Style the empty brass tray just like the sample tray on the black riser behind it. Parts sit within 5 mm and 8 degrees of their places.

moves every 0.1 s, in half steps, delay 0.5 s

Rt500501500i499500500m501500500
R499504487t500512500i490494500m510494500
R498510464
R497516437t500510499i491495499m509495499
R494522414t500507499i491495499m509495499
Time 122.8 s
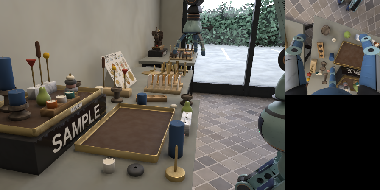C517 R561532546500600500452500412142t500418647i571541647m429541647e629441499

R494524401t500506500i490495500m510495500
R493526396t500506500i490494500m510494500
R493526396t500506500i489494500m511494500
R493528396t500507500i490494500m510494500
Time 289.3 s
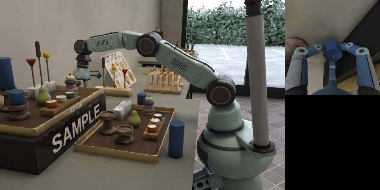C517 R419587538489599488478485404044t500469646i526515646m474515646e507520515

R568444440
R578476434
R582500429
R583516425
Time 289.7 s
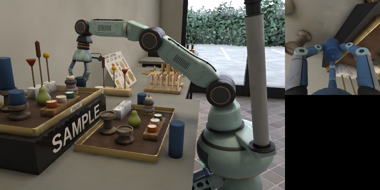C517 R423563535488599488478486404044t500469646i526516646m475514646e511513514

R580522424i485490494m514493494
R574524421
R572524416
R565524413
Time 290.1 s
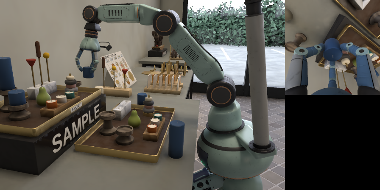C517 R437551523488599488478485404044t500469646i526516646m475514646e527495504

R558524410
R554526403
R550524402
R544522401
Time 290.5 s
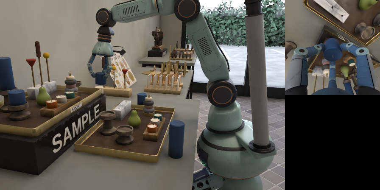C517 R454556506488599488478486404044t500469646i526515646m475514646e546482495

R538524399
R536524398
R536526398
R535534402
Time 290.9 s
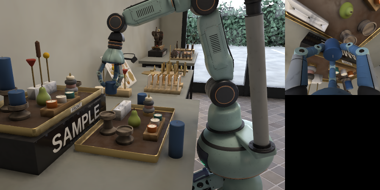C517 R467561486488599488478486404044t500469646i527515646m475514646e559477491

R529542414
R520544445
R510542472
R503526493i485489494
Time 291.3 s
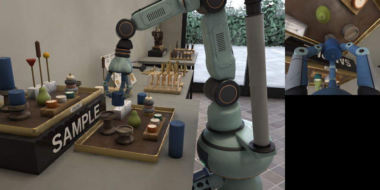C517 R476567465488599489478486404044t500469646i527515646m475514646e564476490

hold
hold
hold
hold
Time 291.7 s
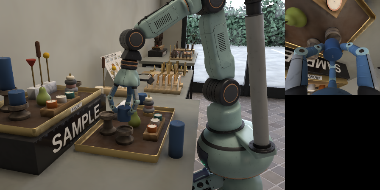C517 R483575447488599489478486403044t500469646i527515646m475514646e561477489

hold
hold
R496508498504500495500m512492495
R495516496509500491500
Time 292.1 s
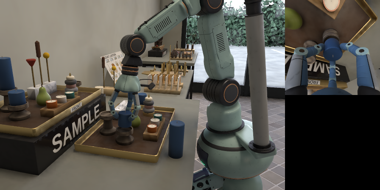C517 R483578446488599488478486404044t500469646i527515646m476515646e560477488

R495518496508500492500
R498516499
R500514500
R500512500
R500508500
hold
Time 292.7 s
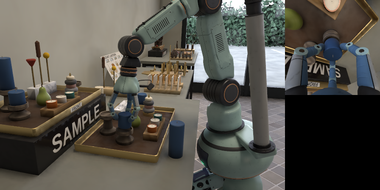C517 R483580446492599491477489403044t500469646i527515646m475514646e557478487

hold
Rt500506498i492495497m506496498
Rt500499500i499500500m501500500
Rt500498500i502501500m498501500
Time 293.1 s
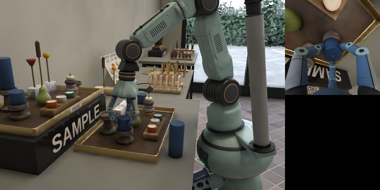C517 R482583446493599492477491403044t500469646i527515646m475514646e554479485

Rt500496500i504502500m497502500
Rt500495500i505502500m494503500
Ri504502500m494503500
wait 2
Ri500501500
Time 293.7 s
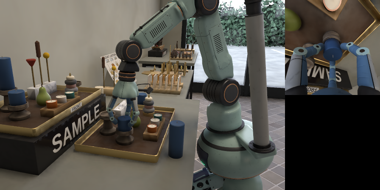C517 R482584446493599492477491403048t500467646i528516646m473515646e554479485

hold
hold
R500476500t500487500i511506500m489506500
R500450504t500485500i513507500m488507500
R498434525499502502500t500488500
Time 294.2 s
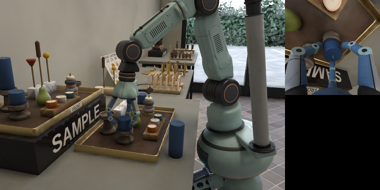C517 R482584446493599492477491403059t500463646i533519646m467519646e554479485

R493432550498504504500i505503500m495503500
R488454580500506504500
R484480600499508506500
R482494610499510508500
R483498613500510509500
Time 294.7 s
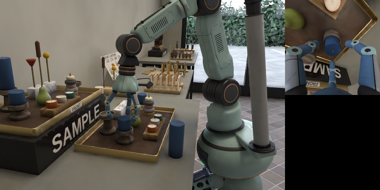C517 R482577447493599492477491403081t500450646i542524647m458524646e557478487

R483498608502510510500
R483500608501512512500
R480500609501514512500
R478500608501514512500
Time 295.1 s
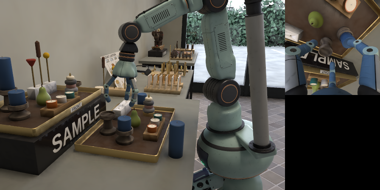C517 R479568465488599491473488405087t500448646i545526647m455525646e565476491

R470500607501512512500
R464500606501514512500
R455500602503514512500
R448500597503514512500
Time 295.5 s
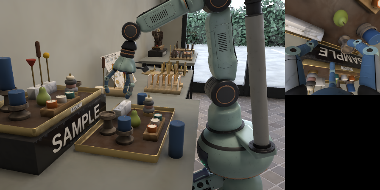C517 R475568489480598492466485407087t500448646i545526647m455525646e569475491

R441500594502514514500
R432500588502514514500
R426500583503514512500
R420500576503514512500
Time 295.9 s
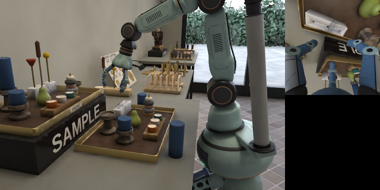C517 R468568512471595494458482411087t500448646i545526647m455525646e565476491

R413500569503514512500
R411500563503512512500
R407500562503512512500
R403500560503512512500
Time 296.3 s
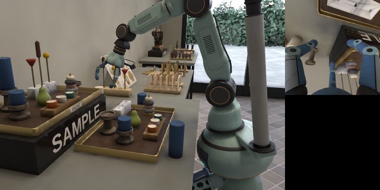C517 R455567531462592498452479415087t500448646i545526647m455526646e554479496

R404500558503512512500
R405500556504510511500
R407500557504510511500
R414502551502508510500
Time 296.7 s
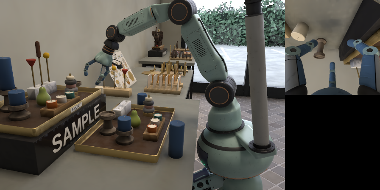C517 R436567547454589504446476419087t500448646i545526647m455526646e540486504

R429502541503506508500
R448502529502504505500
R474498515
R491500505
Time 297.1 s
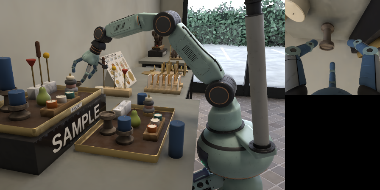C517 R416566560449586510441474423087t500448646i545526647m455526646e526498513

hold
hold
hold
R500514496
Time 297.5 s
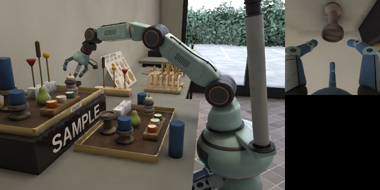C517 R402566568446583513439472425087t500448646i545526647m455526646e514512520

R500526496502500501500
R500532496
R501532498
R500528500
